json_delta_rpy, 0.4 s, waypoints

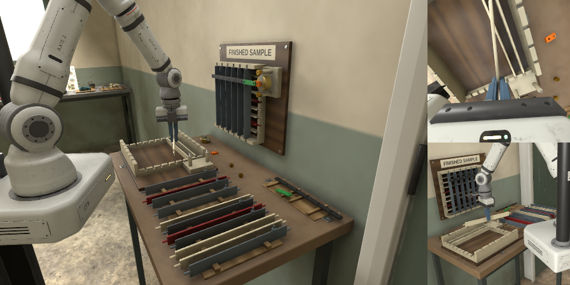R 355 323 98, 0 -1 -100, 99 11 0, 4. Base. Camera 493 -622 423, 1 94 -34, 100 -2 -3

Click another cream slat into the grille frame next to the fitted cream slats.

{"arm": {"position": {"x": -26.5, "y": 71.7, "z": -8.3}, "rotation": {"roll": 0.7, "pitch": 0.3, "yaw": 16.6}, "grip": 0.00}, "base": {"forward": 0.2, "left": 0.0, "turn_left": 0.0}}
